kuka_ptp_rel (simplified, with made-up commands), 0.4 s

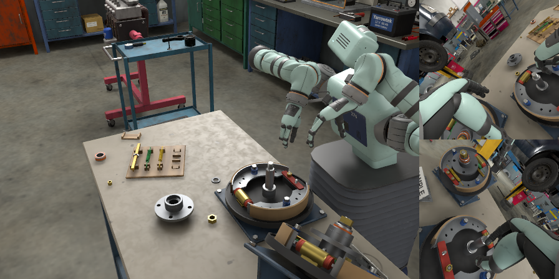R joints 128 32 -70 99 109 -93 95, 452 127 207, 1 0 -100, 85 53 1, 14, tips 13 21 104, 13 58 105, 6 37 62. L joints 114 97 -49 118 139 -119 92, 438 282 302, 1 0 -100, -100 0 -1, 81, tips 13 10 103, 18 -89 104, 3 -90 105. Torso joints 138. Base. Camera 991 987 814, -27 -81 -51, -94 33 -3

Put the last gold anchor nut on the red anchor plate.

R: PTP_REL {A1 0.84, A2 -0.27, A3 -0.11, A4 0.44, A5 0.34, A6 -0.36, A7 1.01}
R: GRIP(14.7)
L: PTP_REL {A1 0.20, A2 1.22, A3 0.42, A4 0.75, A5 0.73, A6 0.15, A7 -0.15}
SET_base({forward 88.4, left -19.8, turn_left 6.81})
